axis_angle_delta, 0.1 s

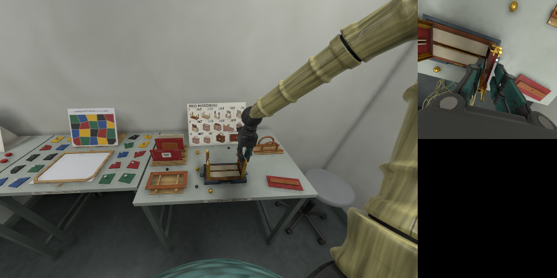R 598 -334 145, 1 0 -100, -20 -98 -1, 24. Base. Camera 135 -23 648, 78 -21 -60, -26 -97 0

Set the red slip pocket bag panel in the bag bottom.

position: 0.0 0.0 1.9; rotation: 0.02 0.00 1.00 1.0; gripper: 2.5
base: 0.0 0.0 0.0
